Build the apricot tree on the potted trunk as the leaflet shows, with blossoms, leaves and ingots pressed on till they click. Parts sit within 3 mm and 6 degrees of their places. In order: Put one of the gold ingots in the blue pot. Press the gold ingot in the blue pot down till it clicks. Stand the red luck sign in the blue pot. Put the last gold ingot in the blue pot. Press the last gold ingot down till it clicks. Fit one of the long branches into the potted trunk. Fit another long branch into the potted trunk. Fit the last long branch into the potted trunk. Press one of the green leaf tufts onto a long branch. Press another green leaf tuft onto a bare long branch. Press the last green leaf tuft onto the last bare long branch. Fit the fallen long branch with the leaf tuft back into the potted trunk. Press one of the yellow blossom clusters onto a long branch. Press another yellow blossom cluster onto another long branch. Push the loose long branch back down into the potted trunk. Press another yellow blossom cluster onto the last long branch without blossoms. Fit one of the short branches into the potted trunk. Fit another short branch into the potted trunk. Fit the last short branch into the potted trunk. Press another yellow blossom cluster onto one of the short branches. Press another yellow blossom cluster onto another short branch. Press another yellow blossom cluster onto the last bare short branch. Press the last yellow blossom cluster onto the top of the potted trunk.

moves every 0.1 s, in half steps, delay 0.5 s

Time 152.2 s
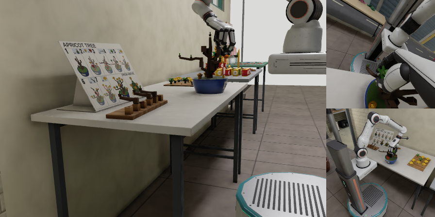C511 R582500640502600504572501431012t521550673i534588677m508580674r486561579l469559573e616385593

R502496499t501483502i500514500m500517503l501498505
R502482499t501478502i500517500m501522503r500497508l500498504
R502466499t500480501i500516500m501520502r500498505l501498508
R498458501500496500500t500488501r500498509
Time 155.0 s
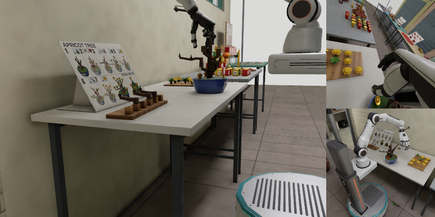C511 R551491674497600503580500560070t521521677i534612678m509612678r486557593l470555584e607389591

R462538547503462505500
R462540547502462503500
R460540548502462503500
R460540548503462505500
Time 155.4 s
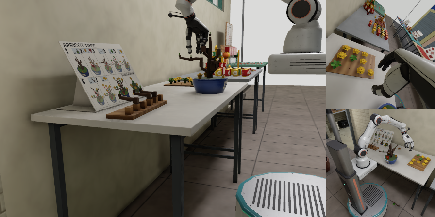C511 R543498684497600502562501578070t521521677i534612678m509612678r486557593l470555584e604393596

R460538548503462505500
R460540548502462503500
R462540547502462503500
R463540548503462505500
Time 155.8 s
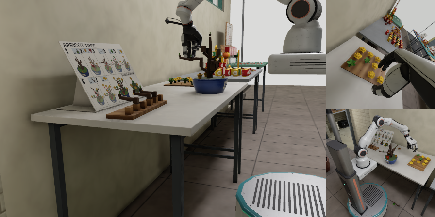C511 R533509696496600500533501594070t521521677i534612678m509612678r486557593l470555584e601399601

R460540548501462506500
R460540548501462506500
R462540547501462506500
R464538543503464505500
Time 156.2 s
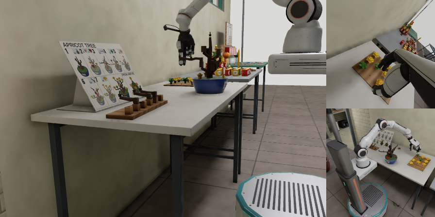C511 R525517705496600499507501600070t521521677i534612678m509612678r486557593l470555584e598407609

R469534538503468505500
R477526529500478504500
R489514518500486504500
R495504507
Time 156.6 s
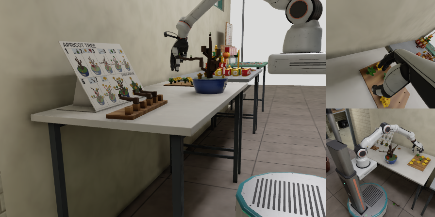C511 R515527716495600497474502596070t521521677i534612678m509612678r486557593l470555584e596419617

hold
hold
hold
R502516495t500503500i500498500m500497500
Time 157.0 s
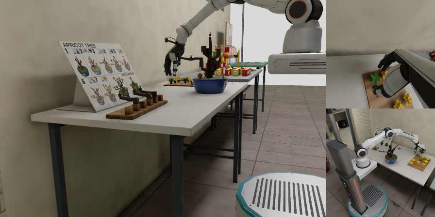C511 R510532721495600496459502591070t521521677i534612678m509612678r486557593l470555584e595430623

R502532495501500502500t500506500i500495500m500495500
R501538493m500495500
R502528495501502502500t500505500i500496500m500495500
R503520496t500504500i500496500m500495500
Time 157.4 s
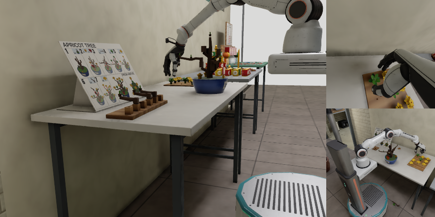C511 R510532722494600497459501591070t521521677i534612678m509612678r486557593l470555584e595430623

R502516499t500504500i500496500m500495500
R502512499t500504500i500496500m500495500
R501506497t500504500i500496500m500495500
Rt500504500i500496500m500495500
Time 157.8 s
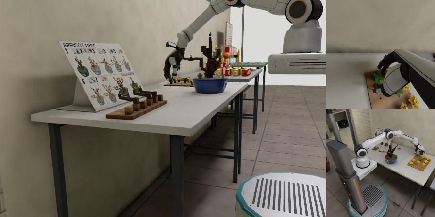C511 R510540721493600497459500591059t521527677i534607678m509607678r486557593l470555584e594433624

Rt500500499i500496501m500499500
Ri500496501
Rt500505499i499500500m500498499
Rt500511499i499499499m500495499r500501497l500501498
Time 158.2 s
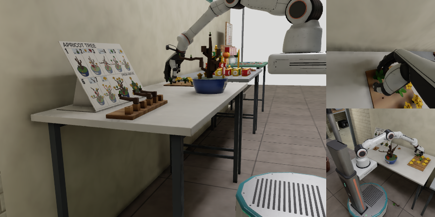C511 R510543721493600497459500591049t522531677i534602678m509600678r486557593l470555584e594434624

Rt501515498i499496498m500493498r500500496l501501496
Ri500494499r500500496
Rm500492498r499500496l501501496
Rr499500496l501501497
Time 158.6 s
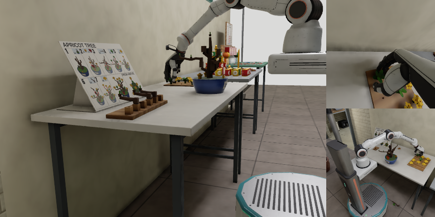C511 R510543721493600497459500591048t521531676i534600679m509599678r486557593l470555584e594434624

R501496497r500501496l501501497
Rr500501496l500501497
hold
Rr500501496l500501497
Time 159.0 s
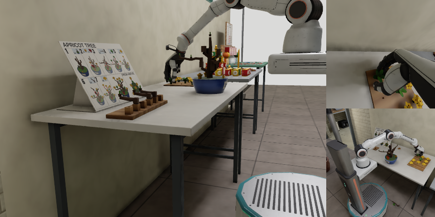C511 R510543721493600497459500591045t522533676i534600678m509599678r486557589l470557580e594434624

hold
R502488499t501520496i499491498m500489497r499502498l500501498
R502474499t502527493i498487497m499486495r499502498
R502454492t502528493l500500499
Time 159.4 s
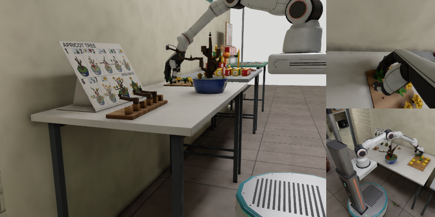C511 R510543721493600497459500591045t522533677i534600678m509599678r486558584l469558576e594434624

R505438481t502528493i498486497m499485495
R509424463r500501499
R515424441499498498500
R521430424498498497500
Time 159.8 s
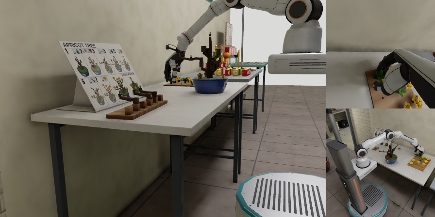C511 R510540721493600497459500591044t521533677i534600678m509598678r486560581l469559573e594433624

R525438417
R528442411498500497500
R528448406
R528450406
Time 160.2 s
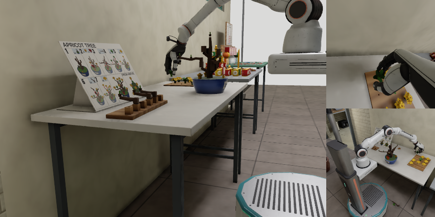C511 R512526713493600498459499591044t521534677i533599678m508598678r486561580l469559573e598417618

R527454409495500496500
R528454406
R528456406497498495500
R529456408
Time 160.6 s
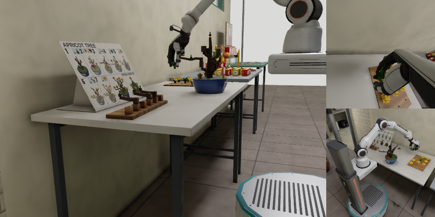C511 R517513694493600498459499591044t521534677i533599678m508598678r486561580l469559573e604398605

R530456407
R530458407
R531458404
R530458407
